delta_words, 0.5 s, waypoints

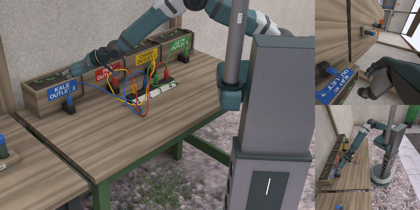R -341 721 1380, -56 52 65, -73 7 -68, 38, tips 15 21 125, 21 73 126, 4 73 125. Base. Camera 1783, 1 53 85, 100 -1 0

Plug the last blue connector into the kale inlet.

R right 77 up 55 near 10 tipright 6 open 8t500495500i500504500m500504500
